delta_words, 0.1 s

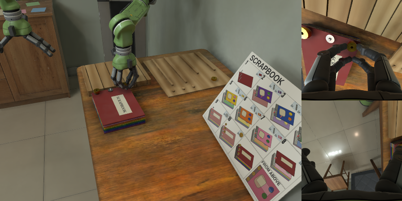R -491 457 918, 0 100 0, 100 0 4, 126, tips 18 -100 127, 18 103 129, -18 101 129, -18 -103 128. L -106 588 912, -1 100 0, 81 1 59, 19, tips 18 17 147, 18 -18 147, -18 -6 143, -18 8 143. Base. Camera 654, 0 59 81, 100 0 0

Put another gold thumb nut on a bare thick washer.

R right 0t500499499i500500500m500501500r500500500 L left 1 open 2t500501500i500499500m500498500r500502500 B500500500
